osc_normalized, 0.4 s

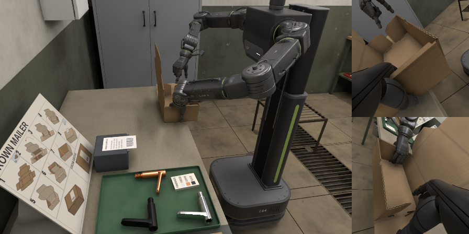R 438 -124 906, 2 2 -100, 70 72 2, 61, tips 12 -10 103, 13 90 104, 5 37 62, -9 34 55, -18 33 50. L 492 126 815, -2 3 -100, -3 100 3, 5, tips 14 -29 105, 17 -46 104, 4 -47 105, -10 -49 102, -24 -47 92. Base. Camera 704 1085 1398, -17 -85 -51, -98 18 2

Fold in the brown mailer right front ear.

[0.079, -0.196, -0.077, 0.089, -0.146, -0.403, -0.50, 0.000, 0.000, 0.000, 0.000, 0.000, 0.000, 0.007, 0.000, -0.001, 0.000, 0.000, 0.000, 0.000, 0.000, 0.000, 0.000, 0.000, 0.000, 0.000, 0.000, 0.000, 0.99, 0.000, 0.000, 0.000, 0.000, 0.000, 0.000, 0.000, 0.000, 0.000, 0.000, 0.000, 0.000, 0.000, 0.000, 0.000, 0.000, 0.000, 0.000]
